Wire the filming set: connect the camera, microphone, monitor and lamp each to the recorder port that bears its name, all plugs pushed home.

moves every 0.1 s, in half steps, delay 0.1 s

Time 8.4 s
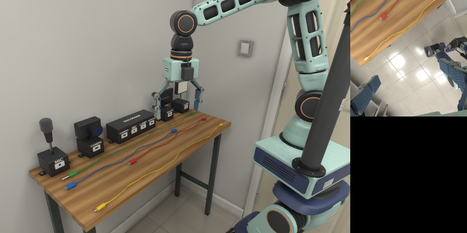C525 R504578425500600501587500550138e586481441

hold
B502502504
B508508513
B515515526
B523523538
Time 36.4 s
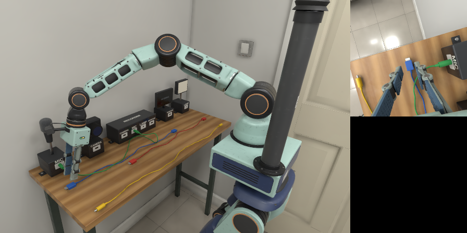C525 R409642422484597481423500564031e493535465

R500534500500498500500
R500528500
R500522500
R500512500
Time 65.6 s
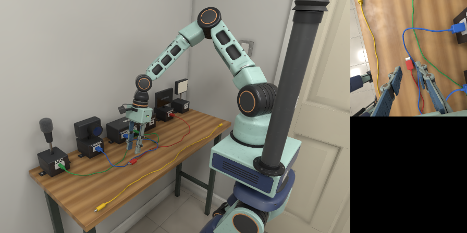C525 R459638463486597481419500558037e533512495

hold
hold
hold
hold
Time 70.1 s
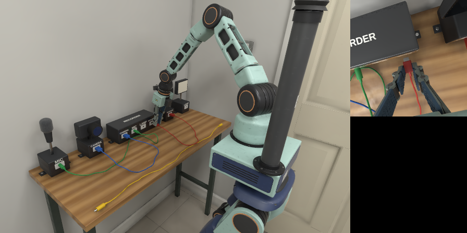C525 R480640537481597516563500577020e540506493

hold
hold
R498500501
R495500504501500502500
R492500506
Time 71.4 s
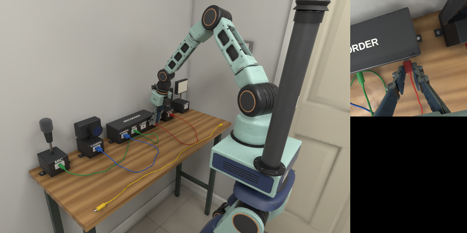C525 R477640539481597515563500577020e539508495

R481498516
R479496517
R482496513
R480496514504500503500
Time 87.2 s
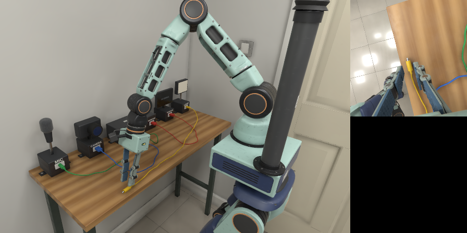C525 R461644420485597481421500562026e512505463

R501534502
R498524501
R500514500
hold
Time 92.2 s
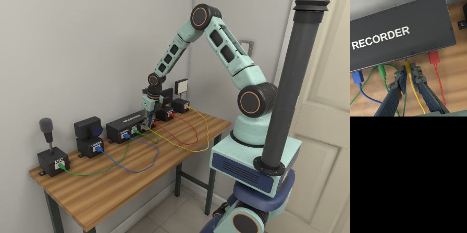C525 R467641526482597515563500578012e528506485

R487500511
R486498511
R482498513501500502500
R481498516501500502500
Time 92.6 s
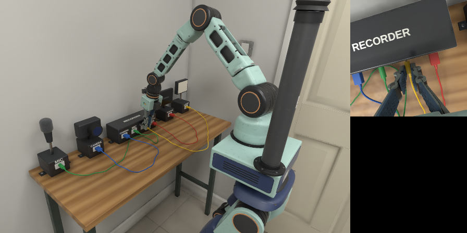C525 R467641526483598514563500578012e527507486

R479498517
R480498514
R480496514502500504500
hold
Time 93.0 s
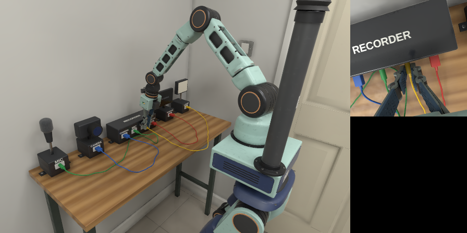C525 R466641527484598513563500578012e527508487

hold
R490498507
R498500501
R500500500
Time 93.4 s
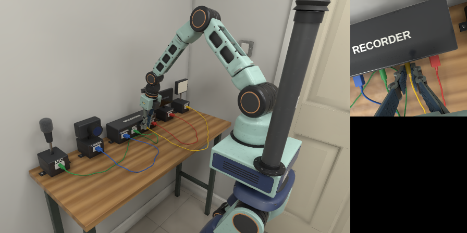C525 R466641527483597514563500578012e527508487

R500500500501500502514
hold
hold
hold
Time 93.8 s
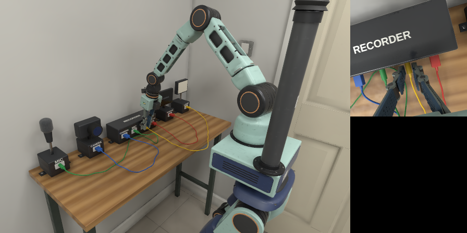C525 R466641527482597514563500578027e528507486

hold
hold
R506478495
R513454489500500500518
R523436480
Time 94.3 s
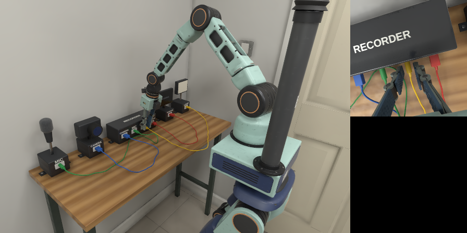C525 R467638526482597514563500578027e530504484

R534432470499500498540
R548434461499500498540
R558444454499500498540
R557450452500500500540
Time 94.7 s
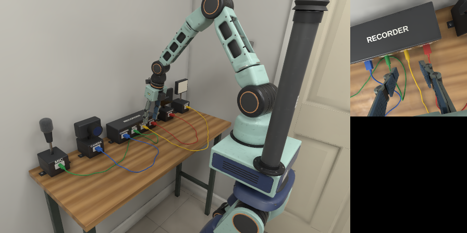C525 R476624519482597515563500578070e541491474

R552454457500500500540
R543464466499500498540
R532474473497500499532
R515488486
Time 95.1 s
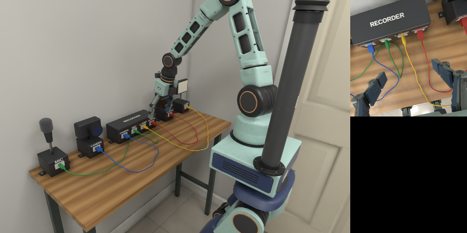C525 R486615511482597515563500578127e550484465

R505496496
R500500500
hold
hold
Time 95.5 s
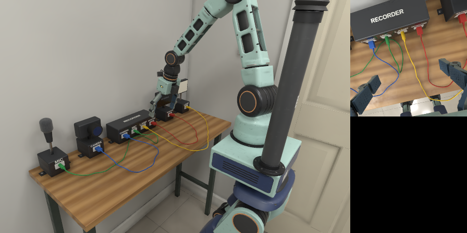C525 R487614509482597514563500578138e551483464

hold
hold
hold
hold
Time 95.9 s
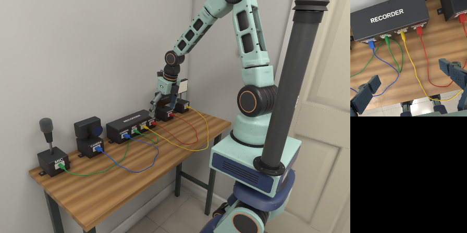C525 R487614509482597514563500578138e551483464

hold
hold
hold
hold
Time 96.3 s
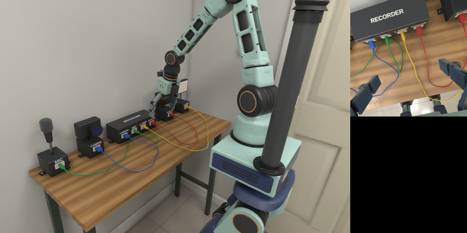C525 R487614509482597514563500578138e551483464

done
